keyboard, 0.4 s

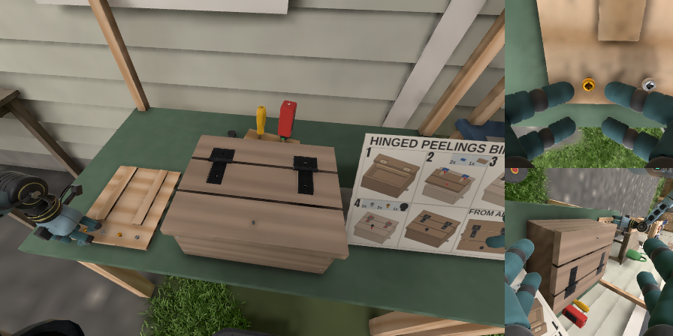R 317 261 102, -82 57 3, -57 -82 -12, 99, tips 19 -58 131, 19 58 131, -19 58 131, -19 -58 131. L -462 581 253, 0 100 -1, 99 0 -14, 22, tips 19 19 109, 19 -19 109, -19 -19 109, -19 19 109. Base. Head 8 49. Camera 581, 0 76 65, 100 0 0

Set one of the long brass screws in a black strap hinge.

L> x10 thumb 0 -5 0 index 0 6 1 middle 0 5 0 ring 0 -5 0
